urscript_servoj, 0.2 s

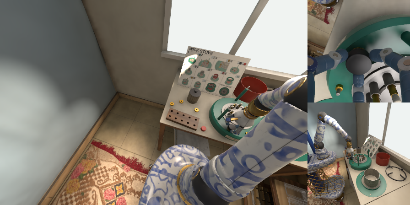R joints 22 22 -5 119 2 39 -25, 400 -177 891, 0 -1 -100, 100 -6 0, 37, tips 0 -27 146, 23 14 147, -23 13 147. Torso joints 500. Base. Camera -4 173 1520, 55 18 -81, 32 -95 0
servoj([0.3918, 0.3784, -0.0836, 2.0797, 0.0317, 0.6873, -0.4375])
rq_move(188)
set_thumb([0.000, -0.027, 0.146])
set_index([0.023, 0.014, 0.147])
set_middle([-0.023, 0.013, 0.147])
set_torso([0.500])
set_base([0.000, 0.000, 0.0000])

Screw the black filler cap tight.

servoj([0.4755, 0.3747, 0.0106, 2.0826, -0.0176, 0.6839, -0.8316])
rq_move(181)
set_thumb([0.000, -0.030, 0.146])
set_index([0.025, 0.015, 0.147])
set_middle([-0.025, 0.015, 0.147])
set_base([0.000, 0.000, 0.0001])
